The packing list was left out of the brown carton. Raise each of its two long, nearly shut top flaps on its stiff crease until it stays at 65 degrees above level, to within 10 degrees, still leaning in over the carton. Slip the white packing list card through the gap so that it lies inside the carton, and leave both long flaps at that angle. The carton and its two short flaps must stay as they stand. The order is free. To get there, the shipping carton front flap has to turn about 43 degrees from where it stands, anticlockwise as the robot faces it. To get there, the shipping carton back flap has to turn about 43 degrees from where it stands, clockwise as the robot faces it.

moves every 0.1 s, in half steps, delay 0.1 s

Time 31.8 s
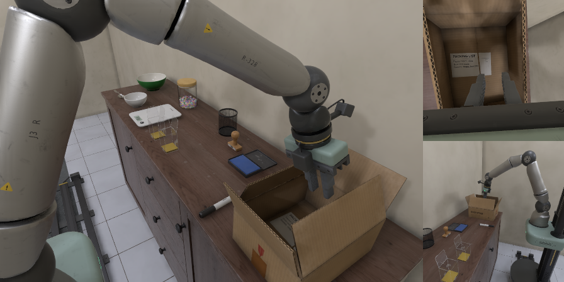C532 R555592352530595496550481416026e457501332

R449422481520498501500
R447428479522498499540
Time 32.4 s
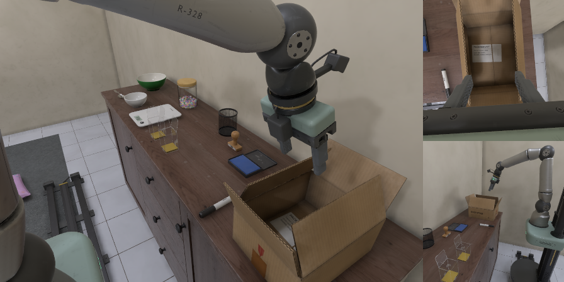C532 R539568346530594518551500414095e437491309

hold
R500500500
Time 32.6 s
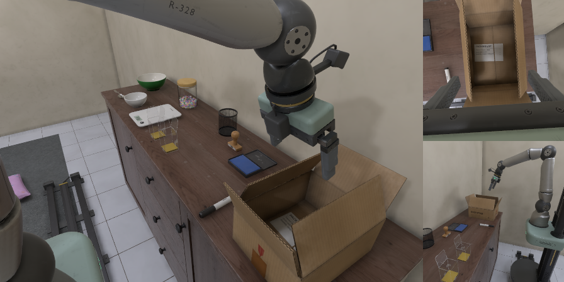C532 R539568346531593518551500414110e437491308

hold
hold
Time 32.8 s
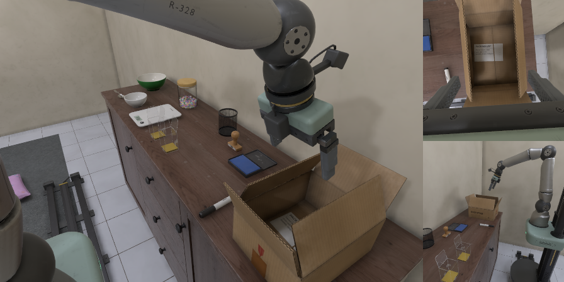C532 R539568346531593518551500414110e437491308

hold
hold
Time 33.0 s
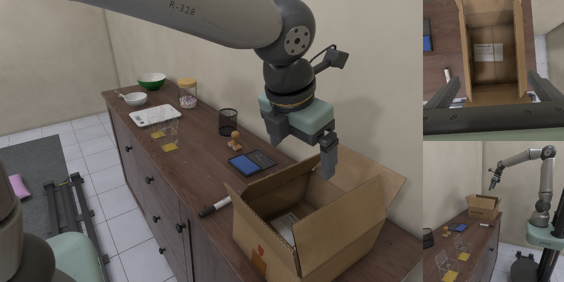C532 R539568346530594518551500414110e437491308

hold
hold
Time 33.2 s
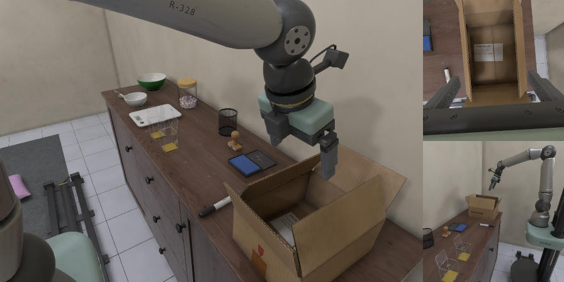C532 R539568346530594518551500414110e437491308

hold
hold
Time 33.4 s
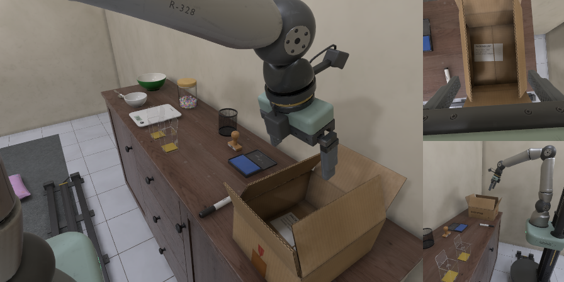C532 R539568346530594518551500414110e437491308

done
